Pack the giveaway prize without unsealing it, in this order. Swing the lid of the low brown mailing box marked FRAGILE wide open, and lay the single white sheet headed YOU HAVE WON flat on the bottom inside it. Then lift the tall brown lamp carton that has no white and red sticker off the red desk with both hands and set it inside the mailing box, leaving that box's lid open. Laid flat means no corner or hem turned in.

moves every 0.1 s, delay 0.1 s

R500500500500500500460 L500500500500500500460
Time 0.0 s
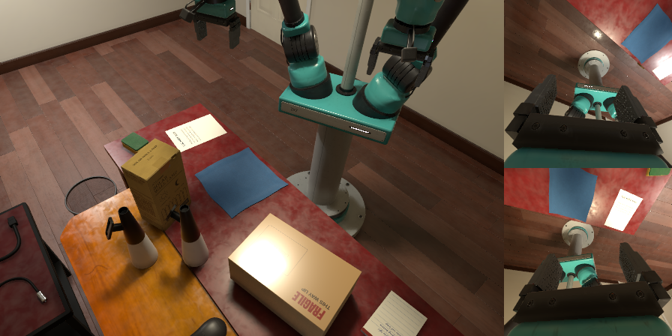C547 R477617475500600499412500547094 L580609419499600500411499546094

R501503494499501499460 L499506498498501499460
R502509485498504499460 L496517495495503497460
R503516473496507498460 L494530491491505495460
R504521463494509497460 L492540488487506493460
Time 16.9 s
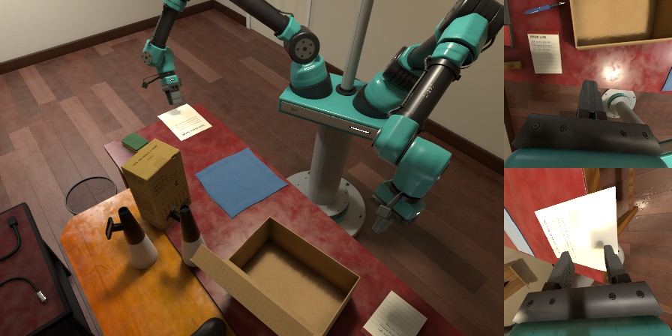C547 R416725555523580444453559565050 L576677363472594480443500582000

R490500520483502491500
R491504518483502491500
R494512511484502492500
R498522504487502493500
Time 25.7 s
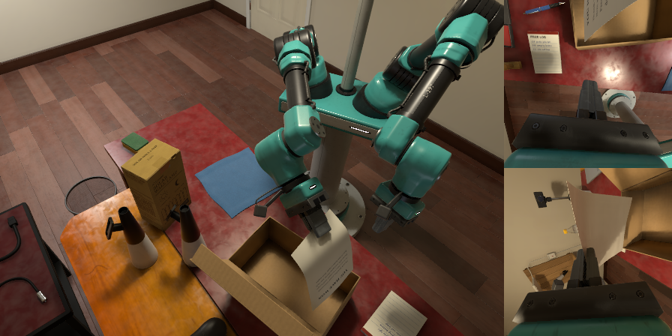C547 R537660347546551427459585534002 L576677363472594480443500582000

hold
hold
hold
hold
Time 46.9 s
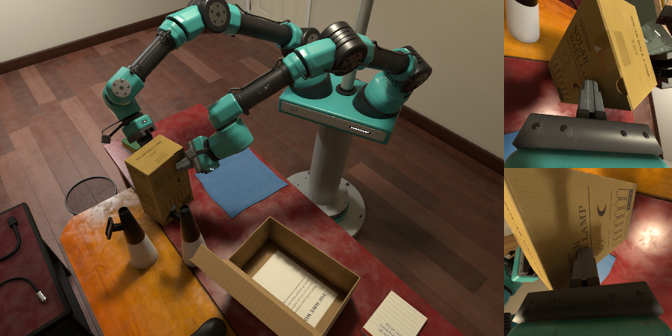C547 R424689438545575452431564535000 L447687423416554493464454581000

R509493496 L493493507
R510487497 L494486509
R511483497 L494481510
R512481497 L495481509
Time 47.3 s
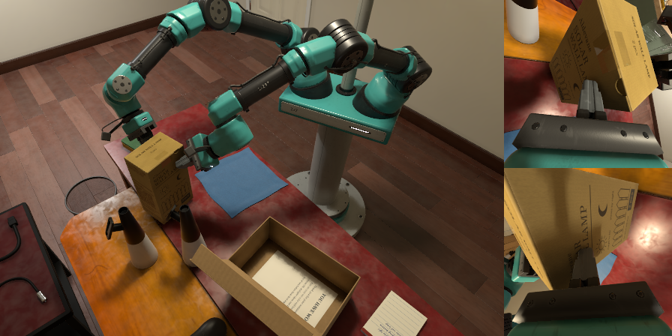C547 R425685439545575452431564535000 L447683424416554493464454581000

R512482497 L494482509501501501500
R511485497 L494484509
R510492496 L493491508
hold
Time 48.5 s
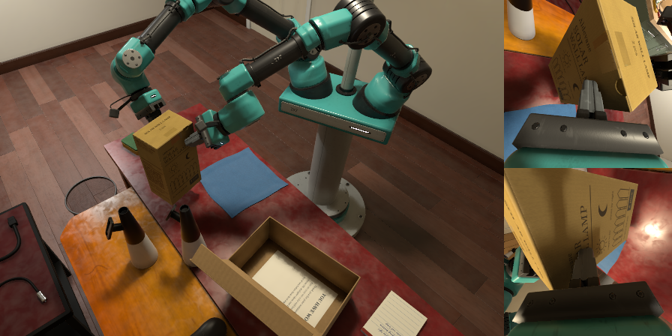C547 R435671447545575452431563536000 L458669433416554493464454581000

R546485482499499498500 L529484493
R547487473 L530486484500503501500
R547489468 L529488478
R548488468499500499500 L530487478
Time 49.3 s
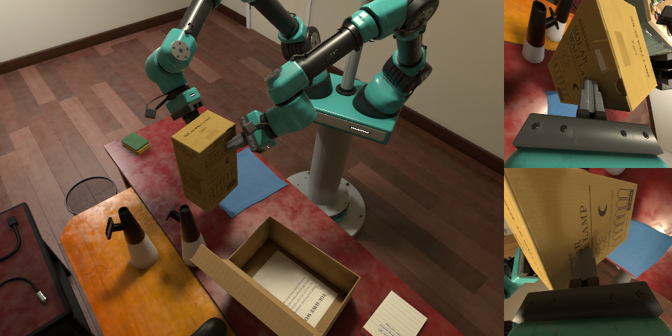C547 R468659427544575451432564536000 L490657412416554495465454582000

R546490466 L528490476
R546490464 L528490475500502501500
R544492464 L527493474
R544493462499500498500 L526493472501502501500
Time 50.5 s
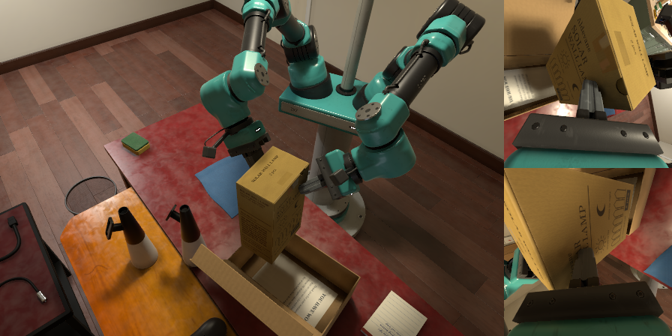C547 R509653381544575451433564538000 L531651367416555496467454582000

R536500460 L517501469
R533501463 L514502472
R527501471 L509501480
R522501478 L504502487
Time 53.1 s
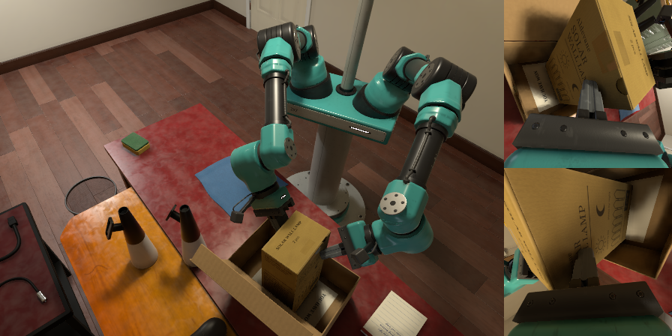C547 R520688366541575448435564541000 L541685350416554501471454584000

hold
hold
R503501500 L496502501
R498500505 L502501497
R494496512 L511497495
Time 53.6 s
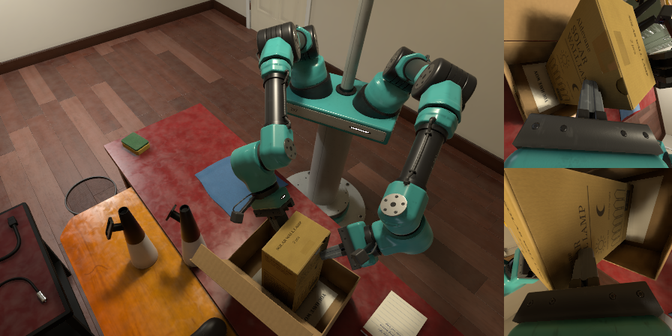C547 R520688366541575448435564541000 L541686350416554501472454584000

R491489520500500499540 L520490496500500500540
R496479529500500500540 L529479502500500500540
R502471536500500500540 L535471510500500500540
R506467538500499500540 L536467513500500500540
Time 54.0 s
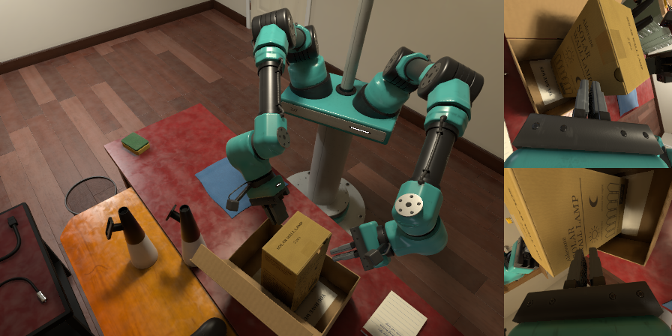C547 R518681377541574447435565540017 L551679349416554502472454584013

R505470536500499500540 L534469513500500500540
R505475530500500500540 L528475510500500500540
R503483521501500500540 L519483507500501500540
R501492510501500500540 L509493504501501500540
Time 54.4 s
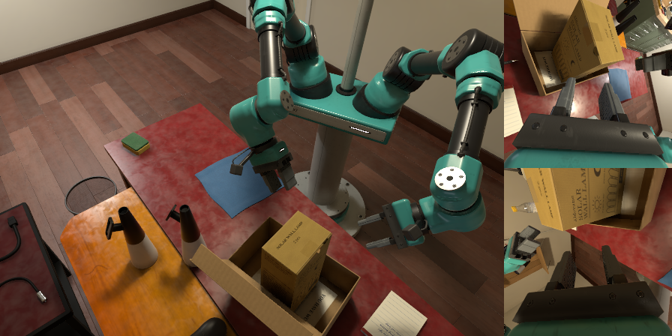C547 R520669391541574447435565540053 L565667354416554501472454584049

R501497503500500500536 L503497501501500500540
hold
hold
hold
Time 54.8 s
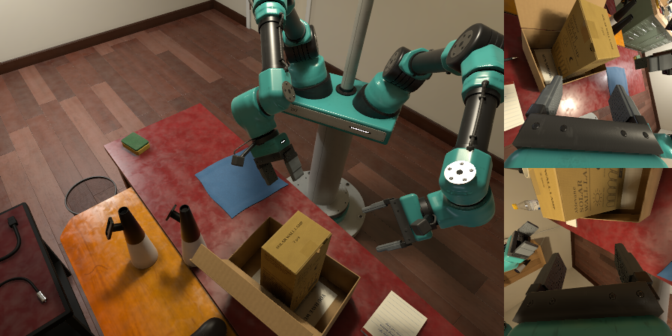C547 R521668392541574447435565540089 L566666355416554502472453584085

hold
hold
hold
hold
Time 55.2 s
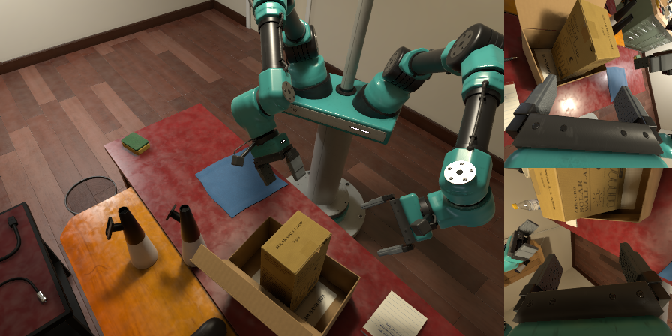C547 R521668392541574447435565540094 L566666355416554502472453584094

hold
hold
hold
hold
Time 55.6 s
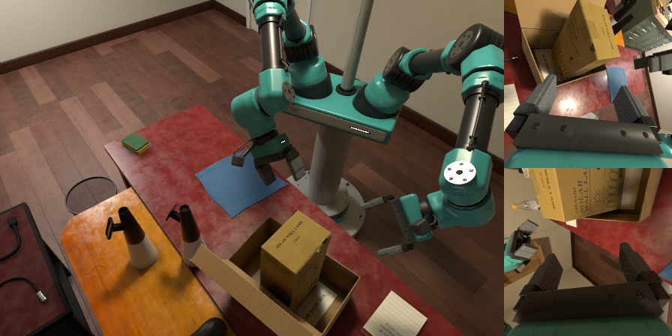C547 R521668392541574447435565540094 L566666355416554502472453584094

hold
hold
hold
hold
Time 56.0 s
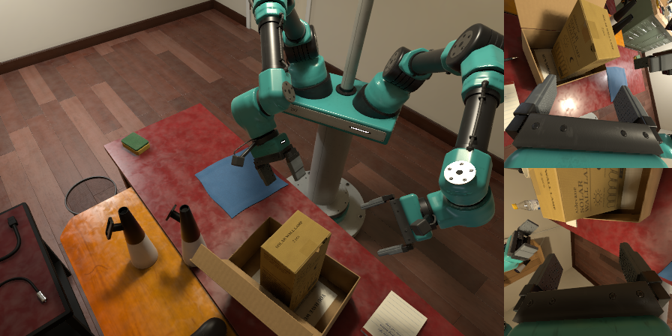C547 R521668392541574447435565540094 L566666355416554502472453584094

hold
hold
hold
hold
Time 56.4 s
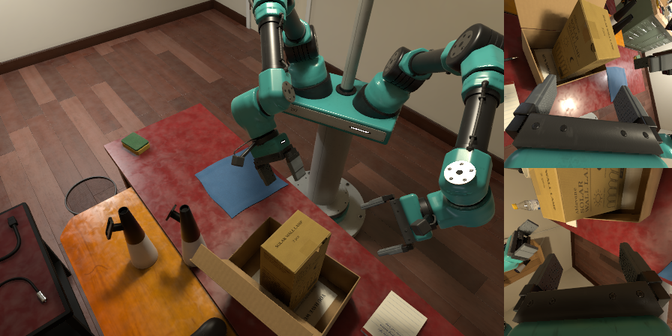C547 R521668392541574447435565540094 L566666355416554502472453584094

hold
hold
hold
hold
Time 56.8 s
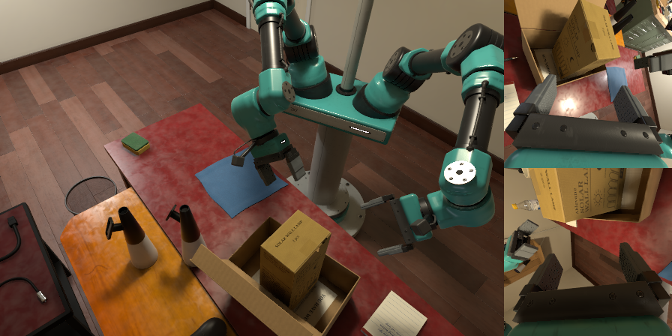C547 R521668392541574447435565540094 L566666355416554502472453584094

done
